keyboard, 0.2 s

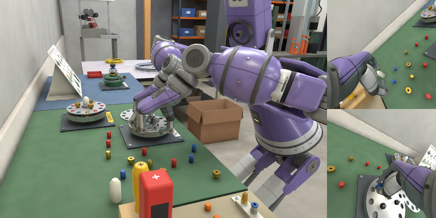R -63 346 840, 1 100 0, -98 1 22, 8, tips 16 34 124, 23 58 125, 6 56 125, -10 42 56. L -23 283 576, -1 100 0, 99 1 10, 20, tips 17 -22 107, 17 -71 108, 6 -44 74, -10 -40 66. Base. Camera 436, 1 34 94, 100 -2 0

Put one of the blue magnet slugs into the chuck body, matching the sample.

R> a30 f3 w23 e6 x8
